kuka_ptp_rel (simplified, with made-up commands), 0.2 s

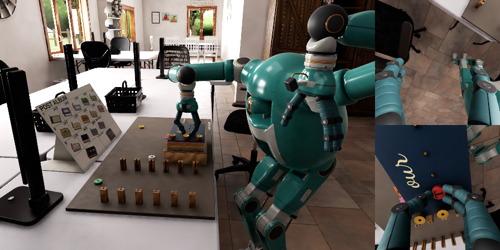R joints 97 54 -60 118 -91 97 123, 424 -90 867, -2 3 -100, -78 63 3, 17, tips 0 -17 145, 12 18 147, -12 17 146. L joints 86 130 -42 120 -55 97 -66, 319 424 1052, 0 0 -100, 0 -100 0, 126, tips 0 75 145, 12 -74 147, -12 -74 147. Torso joints 390. Base. Camera 776 846 1275, -33 -88 -35, -94 35 1

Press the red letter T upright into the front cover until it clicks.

R: PTP_REL {A1 -0.04, A2 -0.04, A3 -0.03, A4 -0.06, A5 -0.04, A6 -0.02, A7 -0.04}
R: GRIP(8.1)
R: SET_thumb({thumb_x 0.0, thumb_y -30.8, thumb_z 16.4})
R: SET_index({index_x 0.0, index_y 27.9, index_z 12.5})
R: SET_middle({middle_x 0.0, middle_y 24.8, middle_z 11.5})
L: PTP_REL {A1 -0.04, A2 -0.06, A3 -0.04, A4 -0.01, A5 -0.05, A6 -0.03, A7 0.00}
